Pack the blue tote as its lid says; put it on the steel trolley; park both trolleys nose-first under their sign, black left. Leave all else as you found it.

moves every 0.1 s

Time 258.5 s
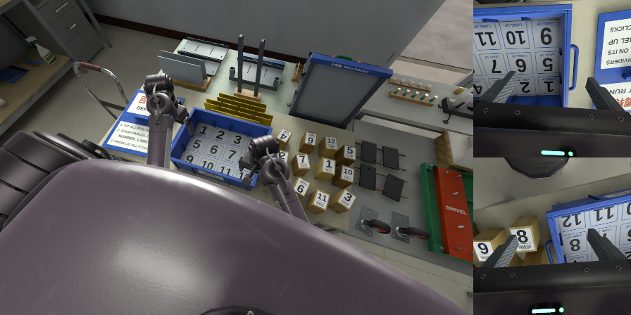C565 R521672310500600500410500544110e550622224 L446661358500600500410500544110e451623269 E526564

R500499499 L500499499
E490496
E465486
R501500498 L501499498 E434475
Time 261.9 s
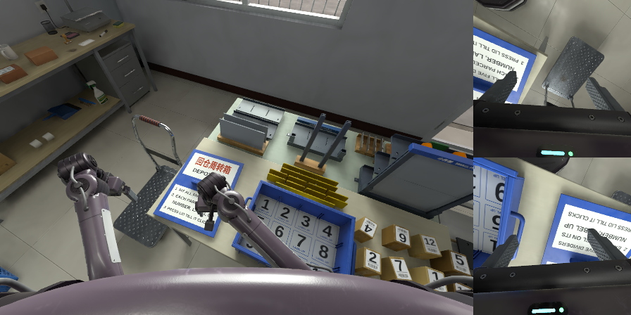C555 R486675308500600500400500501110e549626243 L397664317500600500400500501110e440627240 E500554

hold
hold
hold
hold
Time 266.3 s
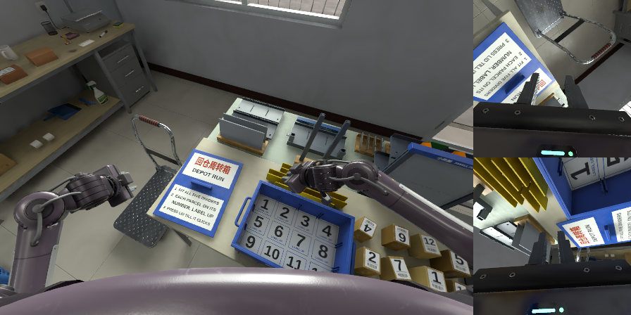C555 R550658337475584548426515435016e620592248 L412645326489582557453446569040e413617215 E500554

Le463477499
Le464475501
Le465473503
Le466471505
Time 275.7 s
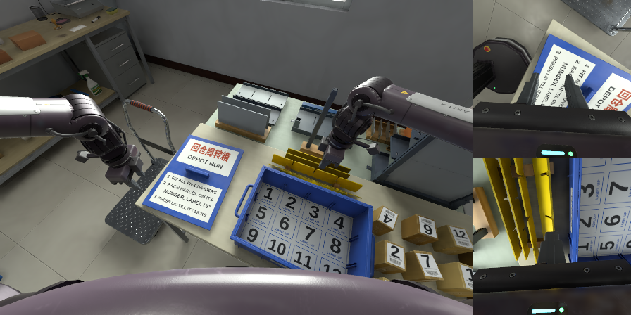C555 R579643338499600500458500409000e618554278 L422642324500600500501500600040e389527274 E500554

R500504499500500500518
R499510500500501499500e494500508
R497516501e492499510
R495519502e492504509
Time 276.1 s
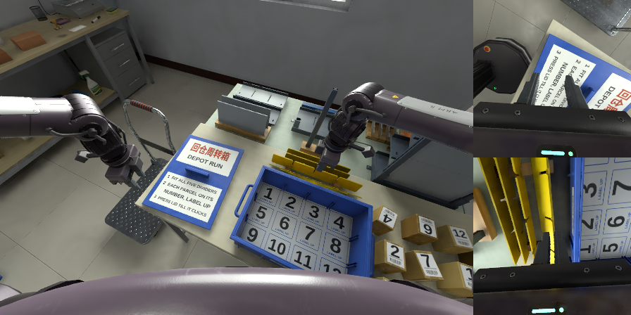C555 R578648339500600500457500410013e616554280 L422642324500600500501500600040e389527274 E500554

R494524502e491509509
R495527501e490511510
R495527501
R496526501
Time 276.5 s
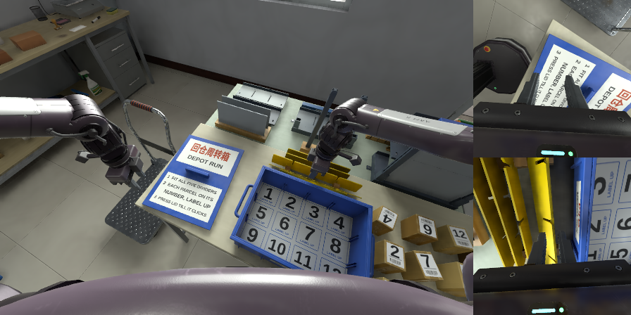C555 R575660340500600500457500410018e613559284 L422642324500600500501500600040e389527274 E500554

R498522500
R500517499
R500512499
R500509499
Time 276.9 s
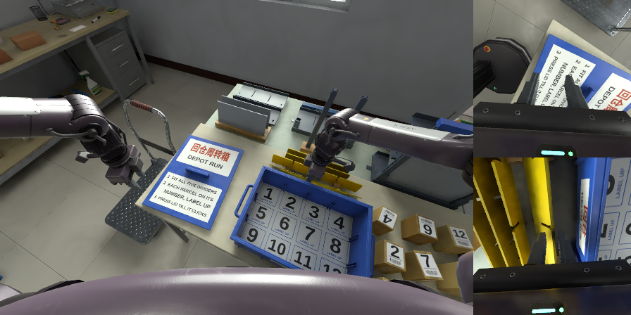C555 R575668340500600500457500410018e611563285 L422642324500600500501500600040e389527274 E500554

R501504501
R502499503
R502496504
R503496505
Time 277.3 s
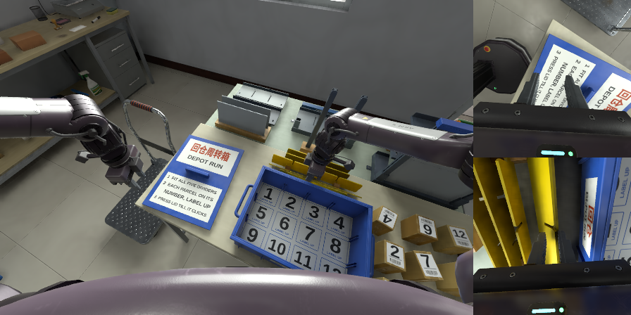C555 R576668342500600500457500410018e610563286 L422642324500600500501500600040e389527274 E500554

R504497506
R504497508
R504498508
R504499508
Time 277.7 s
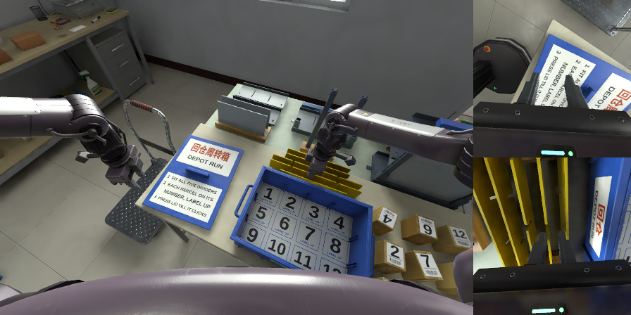C555 R578667346500600500457500410018e609563287 L422642324500600500501500600040e389527274 E500554

R504499507
R503499505
R503499503
R502499502
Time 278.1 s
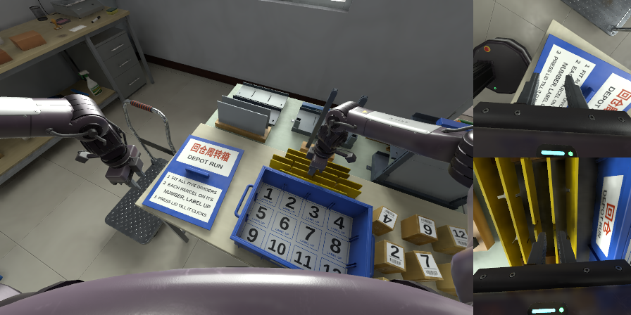C555 R579667348500600500457500410018e607563288 L422642324500600500501500600040e389527274 E500554

hold
hold
hold
hold
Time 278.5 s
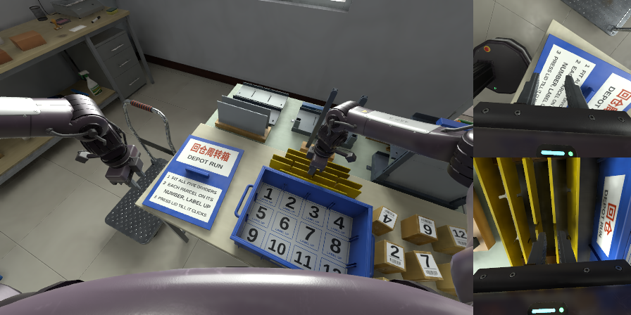C555 R579667349500600500457500410018e607563289 L422642324500600500501500600040e389527274 E500554

hold
hold
R504501494
R508503490
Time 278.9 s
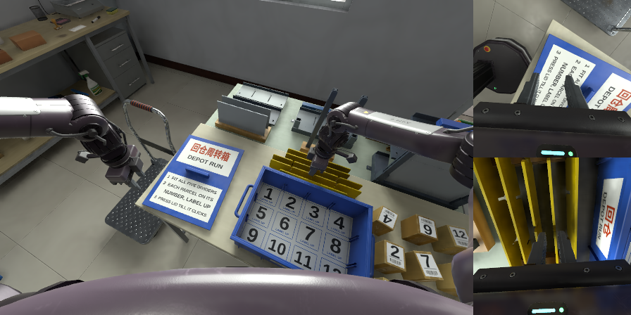C555 R580668347500600500457500410018e608563288 L422642324500600500501500600040e389527274 E500554

R508510491
R504517494
R502518497
R500514500
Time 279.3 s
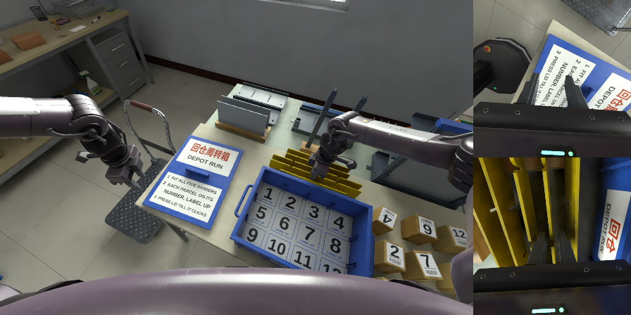C555 R582674346500600500457500410018e608566287 L422642324500600500501500600040e388527274 E500554

R499507499
R500501498
hold
R501499499500500500482
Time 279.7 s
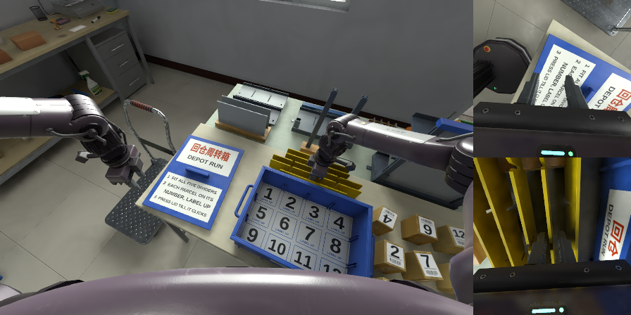C555 R582676346500600500457500410018e608567287 L422642324500600500501500600040e389527274 E500554

hold
hold
hold
hold
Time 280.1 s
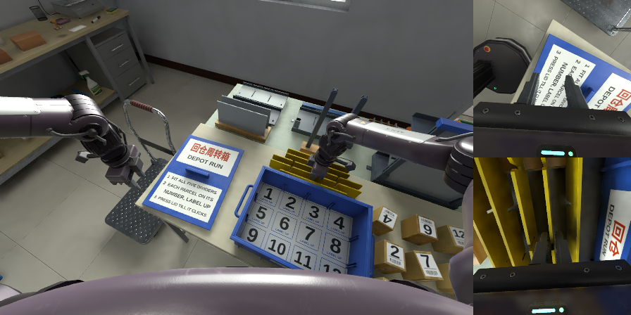C555 R582676346500600500457500410004e607567287 L422642324500600500501500600040e389527274 E500554

hold
hold
hold
R500490499
R500478499e504488499
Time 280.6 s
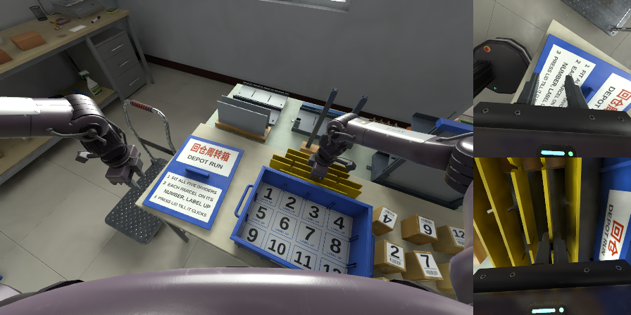C555 R582674346500600500457500410004e608566287 L422642324500600500501500600040e389527274 E500554

R500467499e506482498
R500460498e506481498
R500454498
R499452497
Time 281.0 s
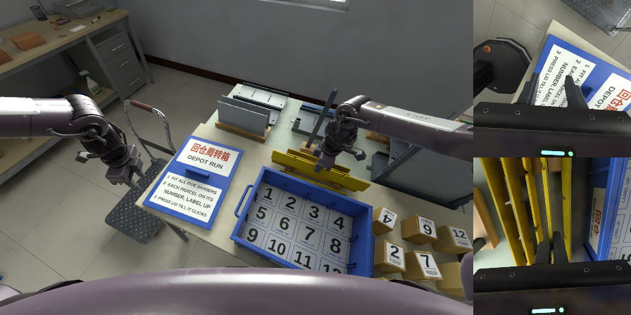C555 R582657346500600500457500410004e612558285 L422642324500600500501500600040e389527274 E500554

R495457488e509479492 Le502501503
R490466476500500500500e510475489
R484481465500500501500e512481486
R480494457500500502500e514493483
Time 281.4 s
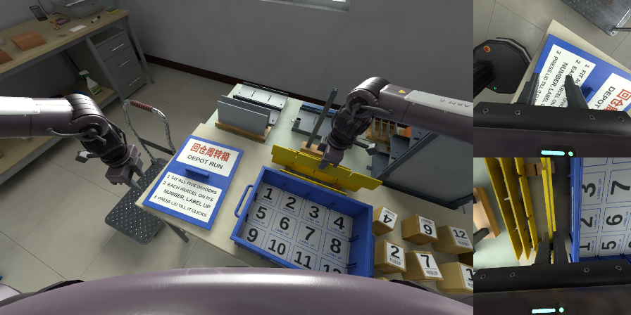C555 R577643336500600501457501410004e618548279 L422642324500600500501500600040e389527274 E500554

R480501453e512501484
R480502454500500501500
R479502454500500501500
R479501454500500502500
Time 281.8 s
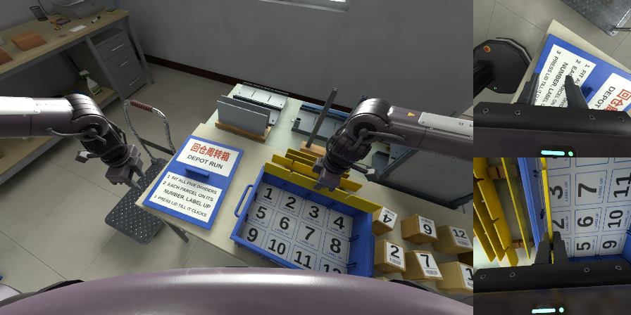C555 R568643317498600501457500410004e623549271 L422642324500600500501500600040e388527274 E500554

R479501454
R479501454501500501500
R479501454501500501500e501502497
R480501456500500502500e501501500
